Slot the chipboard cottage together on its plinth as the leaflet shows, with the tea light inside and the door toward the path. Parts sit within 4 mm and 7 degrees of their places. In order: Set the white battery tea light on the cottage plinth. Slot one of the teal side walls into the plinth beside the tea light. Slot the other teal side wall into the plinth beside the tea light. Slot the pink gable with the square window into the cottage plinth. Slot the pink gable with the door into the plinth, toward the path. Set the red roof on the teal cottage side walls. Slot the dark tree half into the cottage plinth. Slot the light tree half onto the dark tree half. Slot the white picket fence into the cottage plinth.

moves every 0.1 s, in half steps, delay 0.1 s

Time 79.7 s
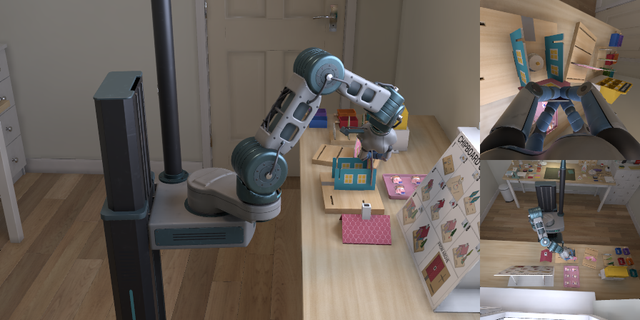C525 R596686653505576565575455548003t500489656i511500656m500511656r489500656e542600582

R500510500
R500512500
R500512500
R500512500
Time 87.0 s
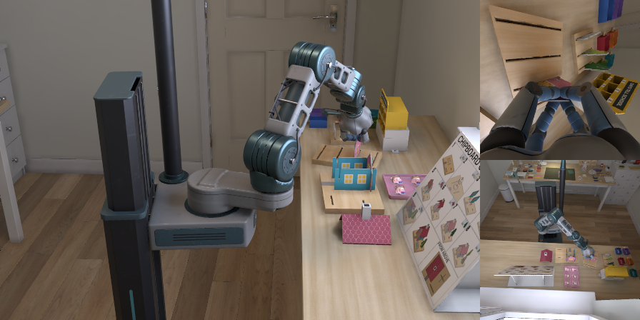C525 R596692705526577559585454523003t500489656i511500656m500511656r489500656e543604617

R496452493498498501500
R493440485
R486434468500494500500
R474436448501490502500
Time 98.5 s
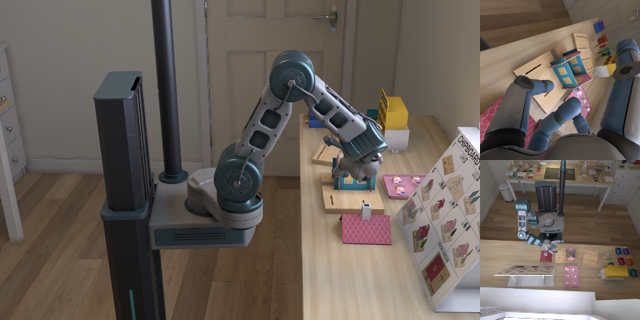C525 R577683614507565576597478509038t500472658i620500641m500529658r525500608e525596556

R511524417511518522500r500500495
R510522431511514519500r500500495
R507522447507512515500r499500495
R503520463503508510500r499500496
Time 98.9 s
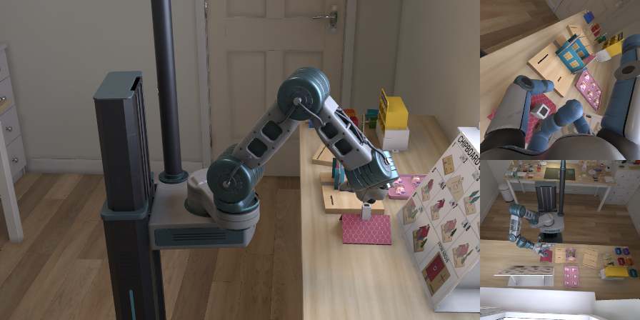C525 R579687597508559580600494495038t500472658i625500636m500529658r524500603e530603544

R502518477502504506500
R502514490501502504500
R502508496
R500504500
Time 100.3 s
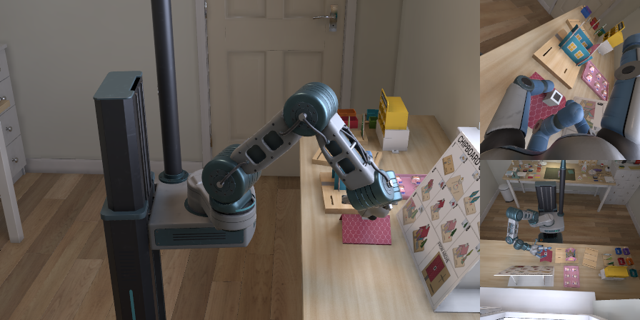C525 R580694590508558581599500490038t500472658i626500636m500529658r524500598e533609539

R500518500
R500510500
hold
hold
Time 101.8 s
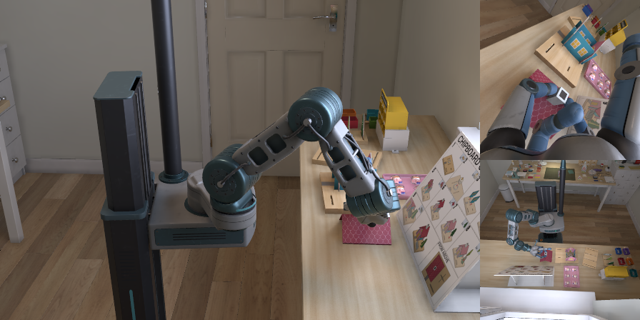C525 R580699590509557582599500490024t500479658i626500636m500523659r524500598e535611538

Rm500495499
Rm500495498
Rt500501499m500494497
Rt500502499m500492496
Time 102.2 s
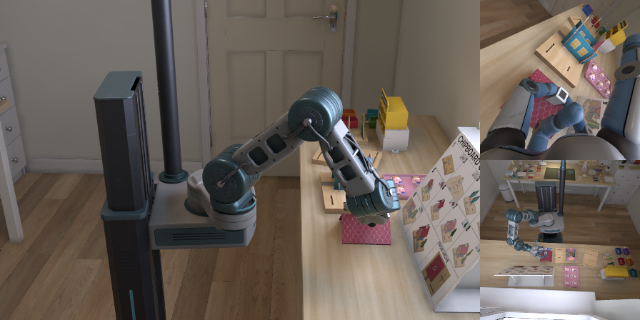C525 R580699590509557582599500490020t500479658i626500636m500518659r524500598e535611538

Rt500503499m500491496
Rt500504499
R500496500t500506498m500491496
R501490502t500507498
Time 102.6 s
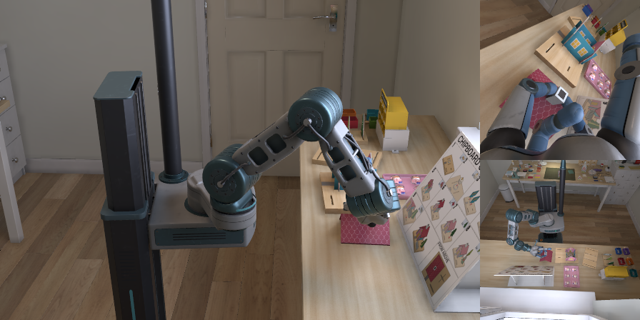C525 R580699590509557582599500490018t500479658i626500636m500516657r524500598e535611538

R501480507
R500470516
R502460530
R505452549
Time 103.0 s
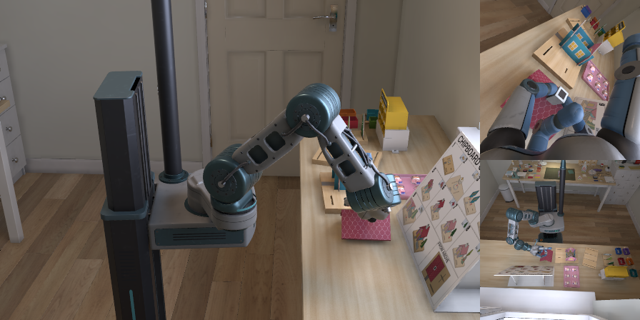C525 R580695592509557582599500490018t500480658i626500636m500516658r524500598e533608539

R505446564
R504442576
R506442581
R507444586
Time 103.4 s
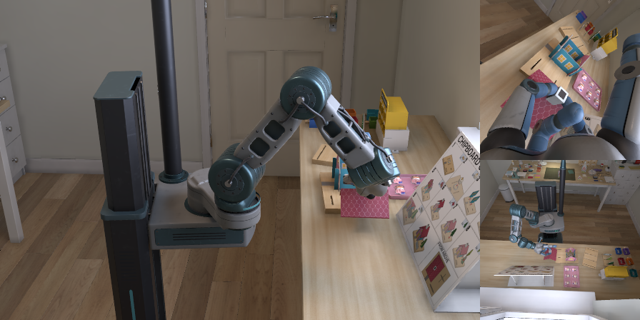C525 R581683604509557581599500490018t500480658i626500636m500516658r524500598e530601549

R507444586
R507446586502498499500
R507448589
R507454591
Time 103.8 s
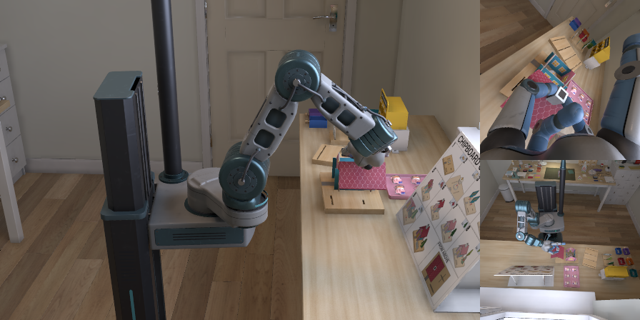C525 R582672623508557581600500490018t500480658i626500636m500516658r524500598e527595559

R506464594
R508476596
R508500587e517504535
R505530571
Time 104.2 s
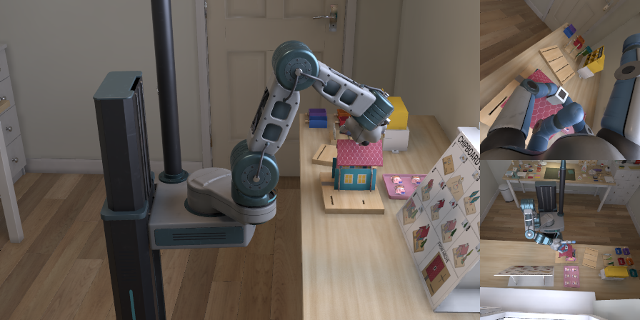C525 R584664643508557582600500491018t500480658i626500636m500516658r524500598e527593569

R503548544502500499500
R501552523
R501542507
R498528501
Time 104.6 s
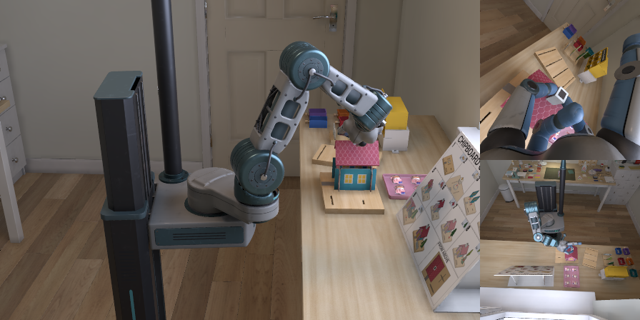C525 R585672654507557582600499491018t500480658i626500636m500516658r524500598e533595575

R498518501
R500512500
R500506500
hold
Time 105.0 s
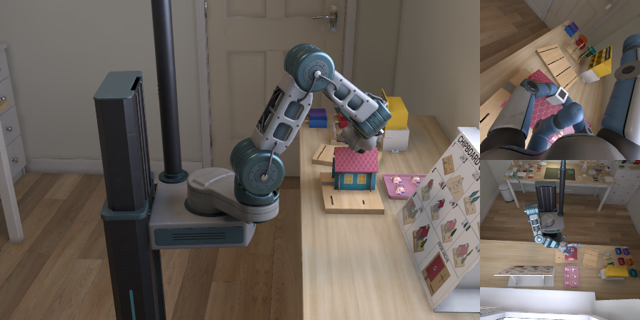C525 R585677654508557582600499491018t500480658i626500636m500516658r524500598e536596575

R500500500
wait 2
R500500500498498501500
R500502500500494503500
R500502500498492504500
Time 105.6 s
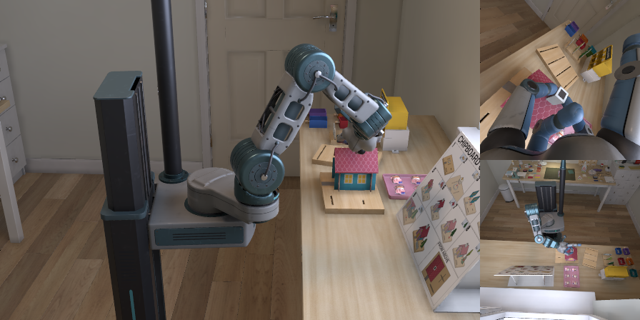C525 R585677654507557582600499492018t500480658i626500636m500516658r524500598e536597576

R502502499498492504500
R500502500500494503500
R501504502
R500506500
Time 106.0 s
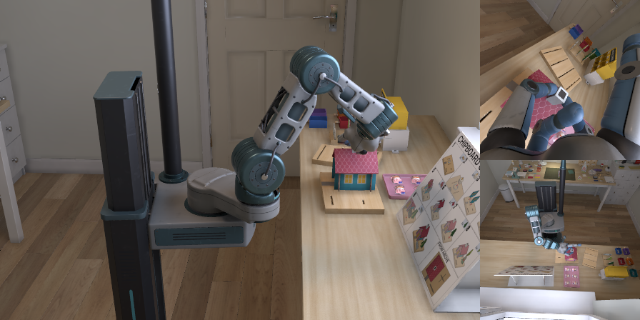C525 R585678654501558582600502497018t500480658i626500636m500516658r524500598e539598576

R500510500
R500512500
R500512500
R500508500
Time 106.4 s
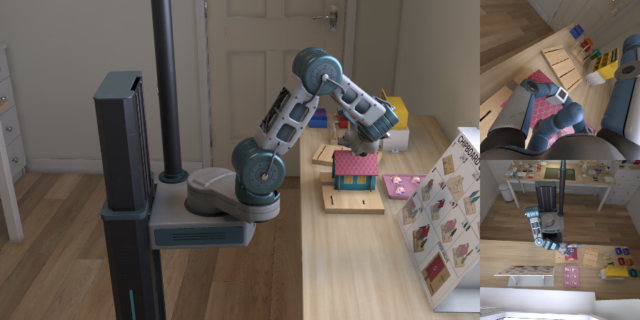C525 R585680654501558582600502497018t500480658i626500636m500516658r524500598e541599576

hold
hold
Rt500493499m500504500
Rt500494499
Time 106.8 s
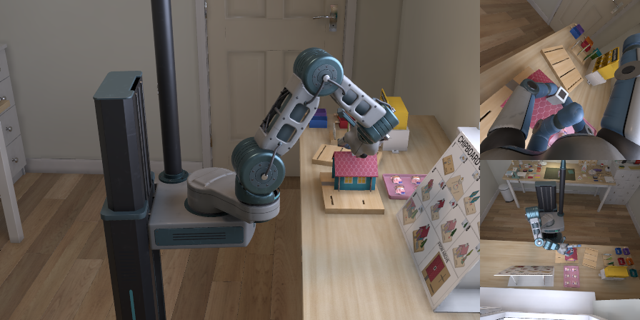C525 R585680654501557582600502497017t500480658i626500636m500516658r524500598e541599576

Rt500494498m500504500
Rt500492500m500504500
Rt500496501m500504500
Rt500499501m500504500
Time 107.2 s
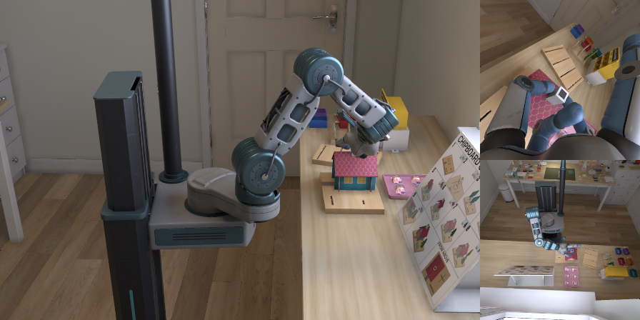C525 R585681654501557582600502497029t500472657i626500636m500520658r524500598e541599576

Rm500505500
Rm500505500
Rt500501500m500504500
Rm500503500
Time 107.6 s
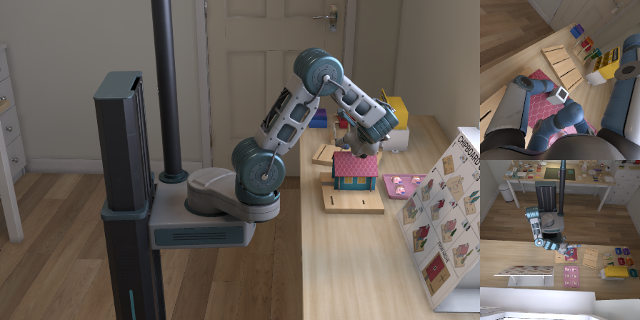C525 R585681654501557582600502497036t500471658i626500636m500526658r524500598e541599576

hold
hold
R500492500
R500484500
R500472500
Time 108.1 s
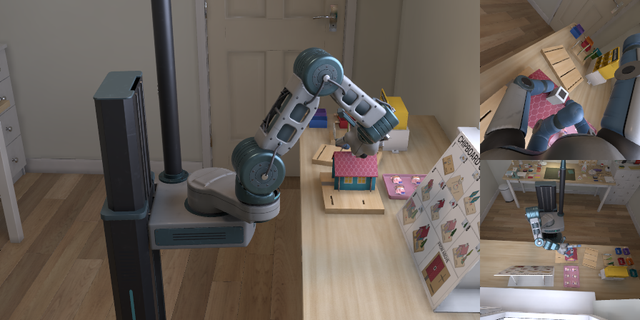C525 R585680654501557582600502497038t500471658i626500636m500528658r524500598e541599576

R500464500
R500468500
R500476500
hold
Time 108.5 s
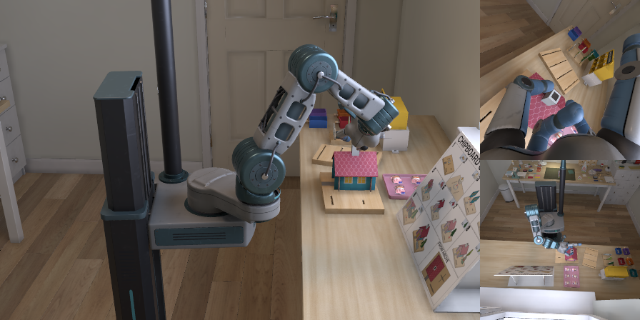C525 R585674654501558582600502497038t500472658i626500636m500528658r524500598e538597576

R498496501
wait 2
R500500500
R501494502t500504500i456500522m500496500r460500556
R502482506r452500559
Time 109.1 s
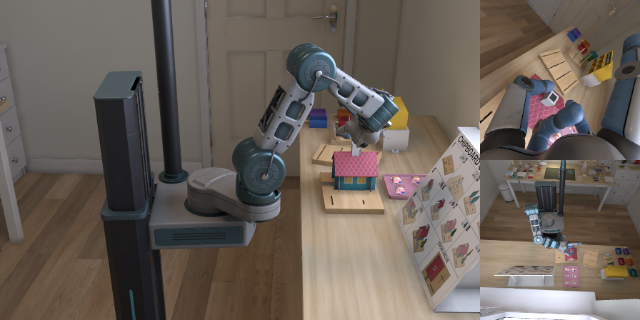C525 R585672654501557582600502497038t500472658i626500636m500528658r524500598e537596576

R503472519500496497500i463500516
R505466540501494492500i479500504
R504474567500492484500i486500501
R501486591499488477500i488500500
